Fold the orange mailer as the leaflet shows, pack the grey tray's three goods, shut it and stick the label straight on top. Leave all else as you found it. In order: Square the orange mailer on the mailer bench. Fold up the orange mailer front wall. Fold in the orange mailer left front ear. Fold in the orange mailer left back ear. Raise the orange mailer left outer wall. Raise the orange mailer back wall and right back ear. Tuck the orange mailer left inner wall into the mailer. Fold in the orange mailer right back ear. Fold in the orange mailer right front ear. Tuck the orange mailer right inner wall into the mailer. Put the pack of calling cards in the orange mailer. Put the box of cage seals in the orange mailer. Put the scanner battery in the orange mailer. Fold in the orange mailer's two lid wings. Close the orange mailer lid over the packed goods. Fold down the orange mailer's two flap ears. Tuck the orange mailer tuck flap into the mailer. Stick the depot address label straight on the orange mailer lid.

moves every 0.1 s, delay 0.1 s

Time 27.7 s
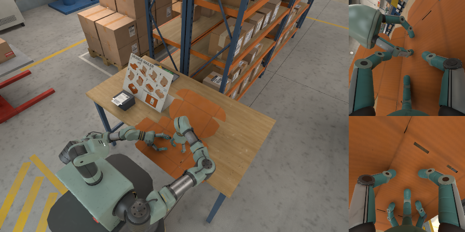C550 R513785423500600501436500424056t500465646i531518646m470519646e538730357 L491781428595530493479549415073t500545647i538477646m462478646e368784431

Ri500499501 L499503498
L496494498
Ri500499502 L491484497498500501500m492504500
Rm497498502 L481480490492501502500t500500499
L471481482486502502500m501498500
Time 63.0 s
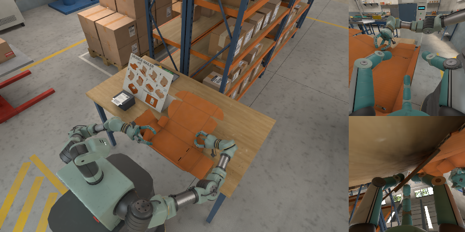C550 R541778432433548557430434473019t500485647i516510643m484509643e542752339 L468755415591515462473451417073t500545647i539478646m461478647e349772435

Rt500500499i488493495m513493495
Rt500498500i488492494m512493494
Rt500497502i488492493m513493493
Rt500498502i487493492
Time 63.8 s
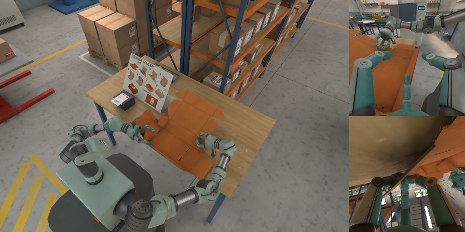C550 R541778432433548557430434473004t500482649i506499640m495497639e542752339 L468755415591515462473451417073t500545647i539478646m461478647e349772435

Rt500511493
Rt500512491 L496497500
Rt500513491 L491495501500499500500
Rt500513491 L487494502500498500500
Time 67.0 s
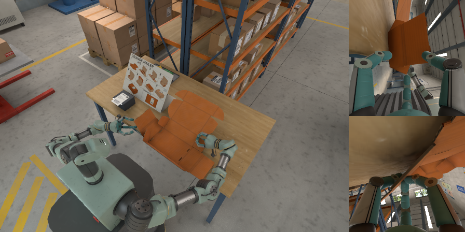C550 R541778432433548557430434473003t500483646i505500640m495498639e542752339 L434773454599488493493413549073t500545647i539478646m461478647e323772411

L500499499
Lt500508500i497502500m493496499
Lt500515500m482489499
Lm481489499
Lm481489497
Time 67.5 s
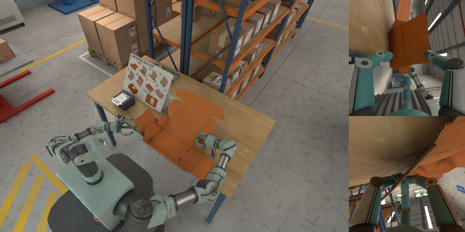C550 R541778432433548557430434473003t500483646i505500640m495498639e542752339 L434774454599488493493413549082t500552647i537479646m454474647e323772411

Lm481489494
Lm481489493
Lm485491494
Lm490494496
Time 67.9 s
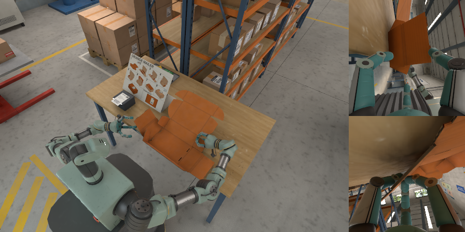C550 R541778432433548557430434473003t500483646i505500640m495498639e542752339 L434774454599488493493413549105t500560647i536479646m430460642e323772411

Lm493496497
Lm494496498
Lm494497498
Lm495497498
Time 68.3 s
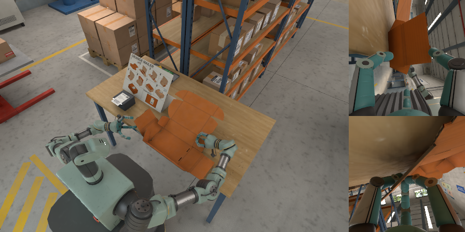C550 R541778432433548557430434473003t500483646i505500640m495498639e542752339 L434774454599488493493413549114t500560647i536479646m419453637e323772411

Lm494497497
Lm494497496
Lm494497496
Lm495497496
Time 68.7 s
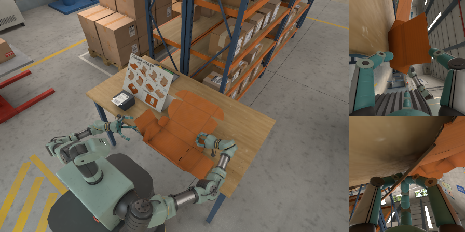C550 R541778432433548557430434473003t500483646i505500640m495498639e542752339 L434774454599488493493413549120t500560647i536479646m411449634e323772411

hold
L500498498
hold
hold
hold
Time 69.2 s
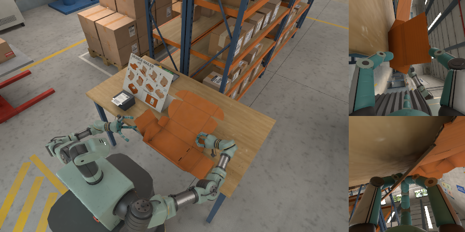C550 R541778432433548557430434473003t500483646i505500640m495498639e542752339 L434773453599488493493413549124t500560646i536479646m406446630e323772411

L520497498506503503500
L539496495510506507500
L546495490510506506500
L539497484506504504500
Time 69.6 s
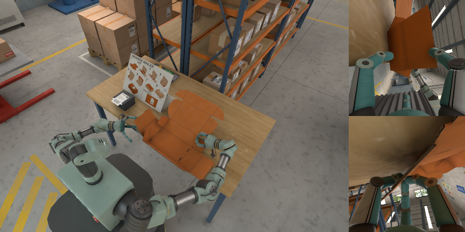C550 R540777432433548557429434473003t500483646i505500640m495498639e542752339 L443773452599494488499409542124t500560646i536479646m406446630e326772416

L532498478
L528498476t500499500
L524498478t500496499
L521498482t500492498
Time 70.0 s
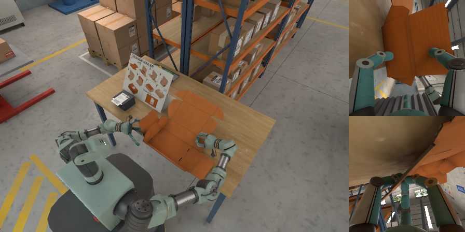C550 R541777432433548557430434473003t500483646i505500640m495498639e542752339 L454773445599496485502408539123t500560646i536479646m406446630e332773422

L519498484t500492498
L517499485t500492498
L511499489t500494498
L505499494t500498500
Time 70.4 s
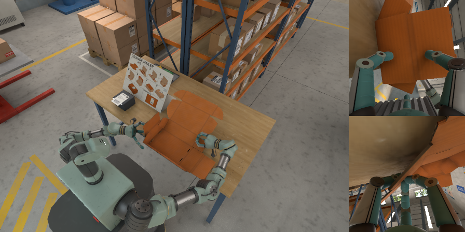C550 R541778432433548557430434473003t500483646i505500640m495498639e542752339 L461773439599496485502408539117t500550644i536479646m406446630e336774424

Lt500505502
Lt500512503
Lt500518503
Lt500518501m505503505
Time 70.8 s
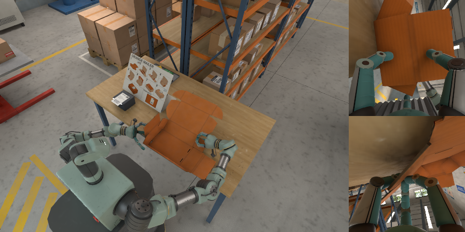C550 R541778432433548557430434473003t500483646i505500640m495498639e542752339 L462773439599496485502408539122t500557646i536479646m406446630e337775424

Lm514508511
Lt500499500m518510513
Lt500489500m519511511
Lt500488500m519511509
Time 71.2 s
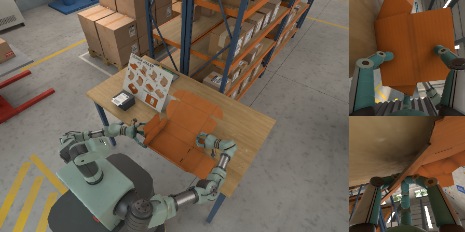C550 R541778432433548557430434473003t500483646i505500640m495498639e542752339 L462773439599496485502408539119t500569647i536479646m420454641e337775424

Lt500487500m520511508
Lt500488499m520511506
Lt500490498m521511504
Lt500494497m521510503
